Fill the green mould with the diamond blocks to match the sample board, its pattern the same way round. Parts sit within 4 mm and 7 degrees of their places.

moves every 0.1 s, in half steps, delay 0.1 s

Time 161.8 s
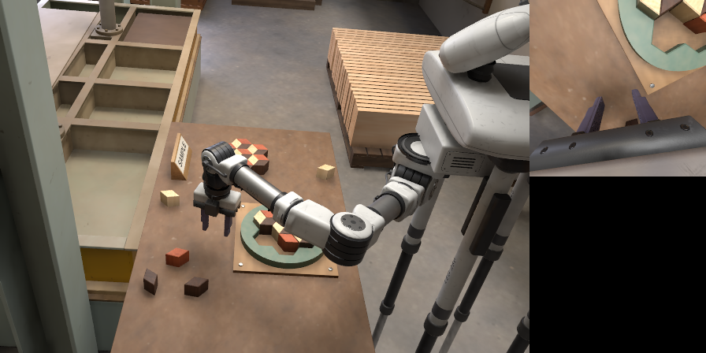C537 R483735497501600499595499469050e554681441

R413500426499480502500
R413502426499482502500
R413504426499482502500
R414506429500482503500
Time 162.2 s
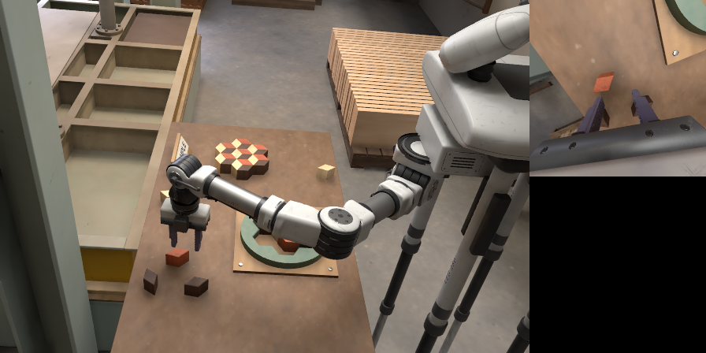C537 R465735481501600499598499483050e548681446

R418514432500486503500
R428524440499490502500
R450526459499494502500
R472520481499496502500
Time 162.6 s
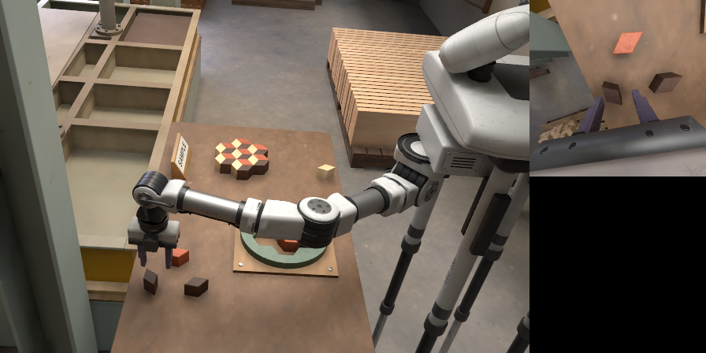C537 R449738467501600500600499492050e539683456

R488510493
hold
hold
hold
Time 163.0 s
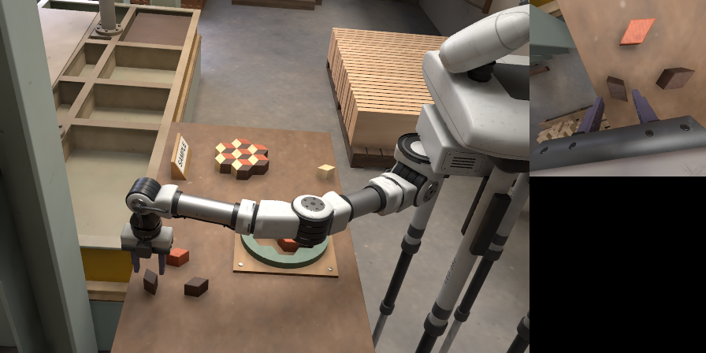C537 R447740466501600499600499493050e536685459

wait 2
R500510500
R500520500
R500528500500502500500
R498528499
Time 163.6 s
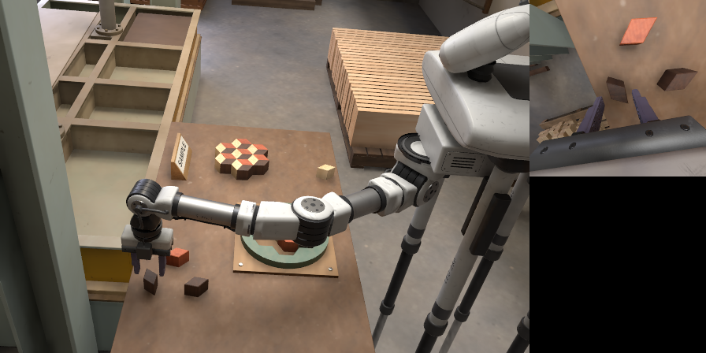C537 R447742466500600499600500493050e537686459

R501522498
R500514500
hold
hold
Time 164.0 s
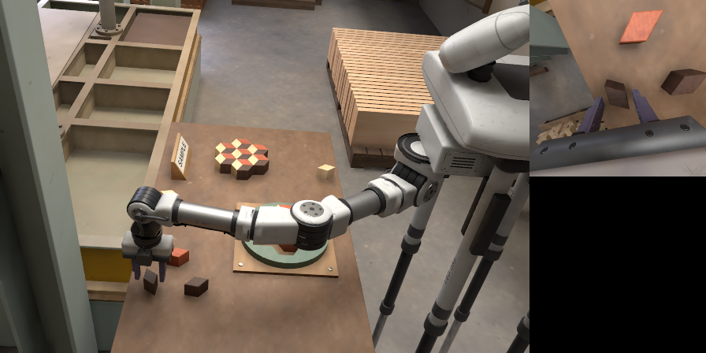C537 R447747466500600499600500492050e537688459

hold
R500498500500500500460
R500500500500500500460
R500500500500500500460
hold
R500500500500500500463
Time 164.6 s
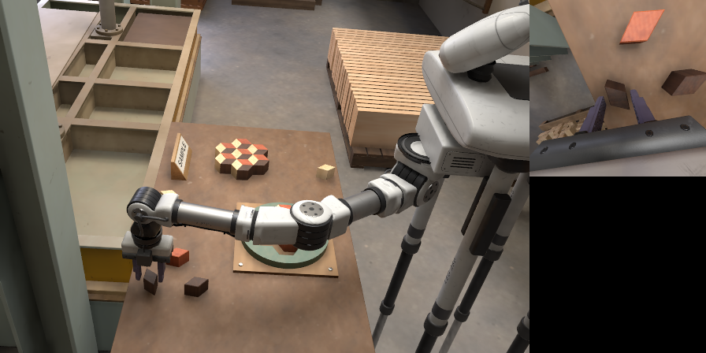C537 R447747466500600499600500492037e537688459

hold
R500492500
R502478501500504500500
R508454503500512500500
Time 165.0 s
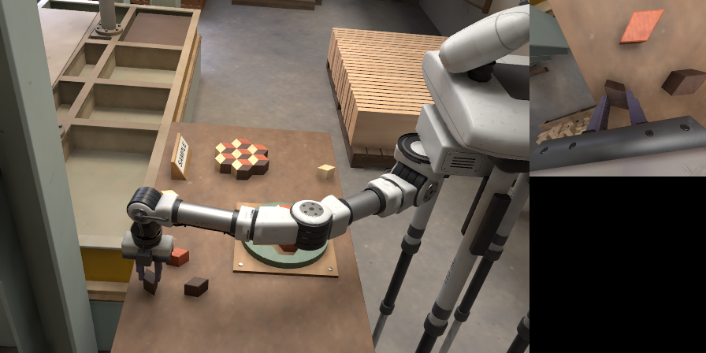C537 R447746466500600499600500492030e537688459

R518430506500524500500
R534420511500534500500
R554424519500538500500
R573446526501540498500
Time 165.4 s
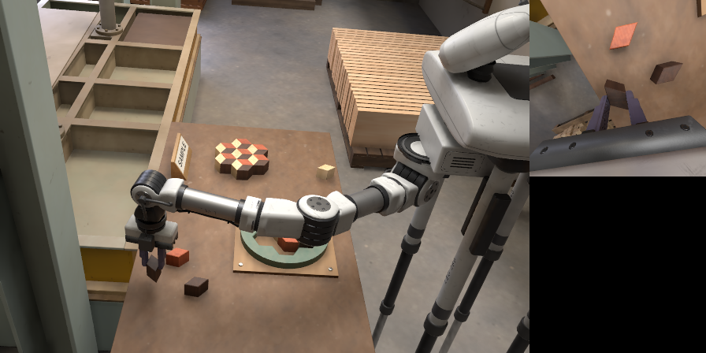C537 R450734467500600499597500477030e540681456

R588474530500540497500
R596494533501540498500
R600500534501540498500
R602502535501540498500
